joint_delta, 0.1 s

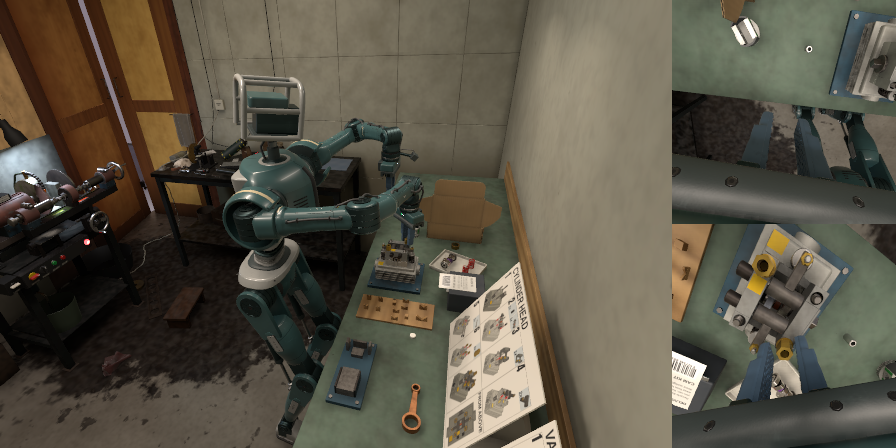R joints 96 -4 -99 73 98 -83 -147, 447 99 149, 0 0 -100, -68 73 0, 24. L joints 108 69 -91 123 104 -100 -131, 358 280 252, 0 0 -100, -12 -99 0, 24. Torso joints 450. Base. Camera 552 -1034 882, -26 82 -51, 96 27 -6

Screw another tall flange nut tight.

R494502508503490495390477 B500500500
